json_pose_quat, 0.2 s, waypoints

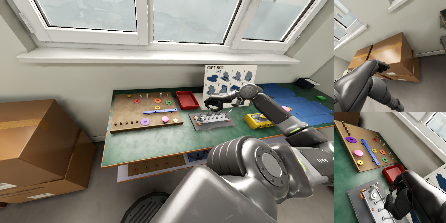R 232 -598 110, 7 6 -100, 100 -1 7, 1, tips 18 34 106, 19 56 108, 6 45 63, -10 43 56, -22 42 51. L 450 241 248, 0 0 -100, -100 0 0, 96, tips 15 12 123, 21 -106 124, 4 -106 125, -13 -107 122, -28 -104 102. Base. Head -46 41. Camera 120 -61 559, 42 -54 -73, -71 -70 10
{"right": {"position": [0.232, -0.598, 0.110], "rotation": [0.004, 0.709, 0.704, 0.047], "gripper": 0.001, "thumb": [0.018, 0.034, 0.106], "index": [0.019, 0.056, 0.108], "middle": [0.006, 0.045, 0.063], "ring": [-0.010, 0.043, 0.056], "little": [-0.022, 0.042, 0.051]}, "left": {"position": [0.450, 0.241, 0.248], "rotation": [0.000, -0.707, 0.707, 0.000], "gripper": 0.096, "thumb": [0.015, 0.012, 0.123], "index": [0.021, -0.106, 0.124], "middle": [0.004, -0.106, 0.125], "ring": [-0.013, -0.107, 0.122], "little": [-0.028, -0.104, 0.102]}, "base": [0.000, 0.000, 0.000], "head": [-0.798, 0.721]}

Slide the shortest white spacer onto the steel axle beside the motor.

{"right": {"position": [0.228, -0.601, 0.102], "rotation": [0.002, 0.706, 0.707, 0.045], "gripper": 0.000, "thumb": [0.019, 0.040, 0.103], "index": [0.020, 0.052, 0.105], "middle": [0.006, 0.044, 0.064], "ring": [-0.010, 0.042, 0.056], "little": [-0.021, 0.042, 0.051]}, "left": {"position": [0.450, 0.241, 0.249]}, "base": [0.000, 0.000, 0.001]}
